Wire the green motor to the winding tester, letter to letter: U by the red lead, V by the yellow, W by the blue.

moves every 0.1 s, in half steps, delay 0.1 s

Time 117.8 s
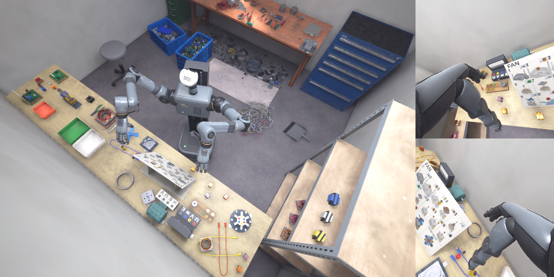C565 R378780390501600501482501402096t517487622i529606624m506607625r482607621e371763498 L495781345499600499517501599096t517513622i529394623m506393625r482393621e565783412

hold
R500496500 L500496500
R500490500e500490500 L500490500e500490500
R500480500e498478501 L500480500e502478499
R501468502e498468501 L501468502e503468501
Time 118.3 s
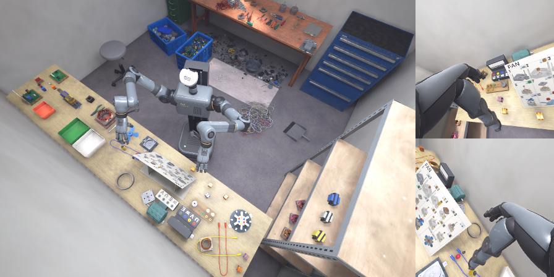C565 R378778389501600501482501402096t517487622i529606624m506607625r482607621e371760498 L495778345499600500517501599096t517513622i529394623m506393625r482393621e564780412

R501460502e500462500 L501460502e500460500
R500450500e504456498 L500452500e497456499
R500448500e505454498 L500448500e495454498
R500454500e504456498 L500452500e497456499
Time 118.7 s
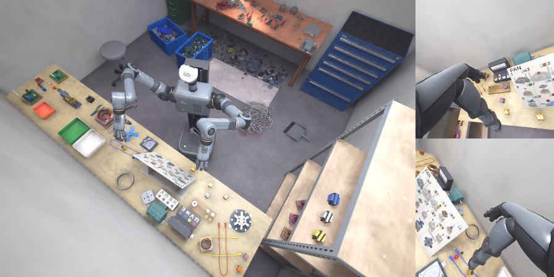C565 R378767390501600501482501402096t517487622i529606624m506607625r482607621e372751497 L495768345499600500517500599096t517513622i529394623m506393625r482393621e564771412

R500460500e500460500 L500458500e500460500
R500460500e500460500 L500460500e500460500
R500462500e498462501 L500462500e502462499
R500460500e498460501 L500462500e502460499
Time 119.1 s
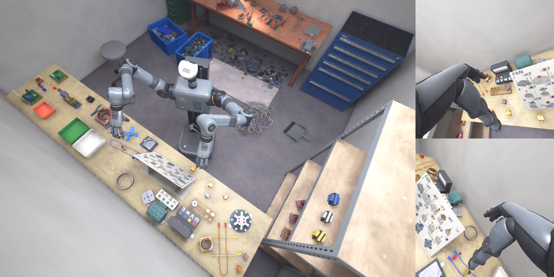C565 R378758390501600501482501402096t517487622i529606624m506607625r482607621e372742497 L495759345499600500517501599096t517513622i529394623m506393625r482393621e564762411

R500458500e500458500 L500460500e500458500
R501458502e502458499 L500456500e500458500
R501462502e500460500 L501460502e500460500
R500460500e500460500 L501460502e500460500
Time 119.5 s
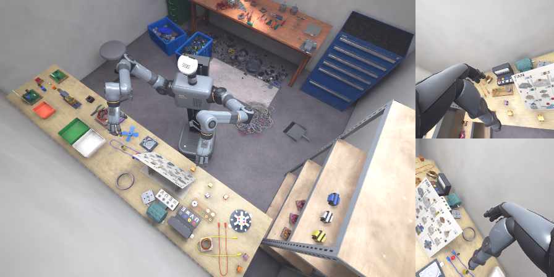C565 R378749390501600501482501402096t517487622i529606624m506607625r482607621e372733497 L495750345499600500517501599096t517513622i529394623m506393625r482393621e564753411

R500458500e500460500 L500460500e500460500
R500460500e500460500 L500460500e500460500
R500462500e500460500 L500460500e500460500
R500460500e500460500 L500460500e500460500
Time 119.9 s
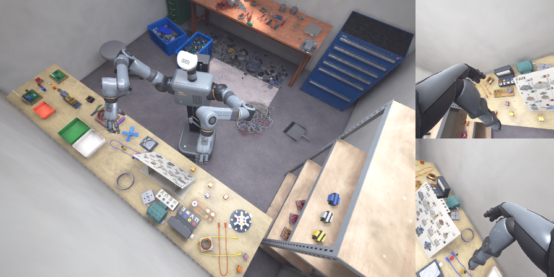C565 R378740390501600501482501402096t517487622i529606624m506607625r482607621e372724497 L495741345499600500517501599096t517513622i529394623m506393625r482393621e564744411

R500460500e500460500 L500460500e500460500
R500460500e498460501 L500462500e500460500
R501460502e498460501 L500462500e502460499
R500464500e496460502 L500462500e503460501
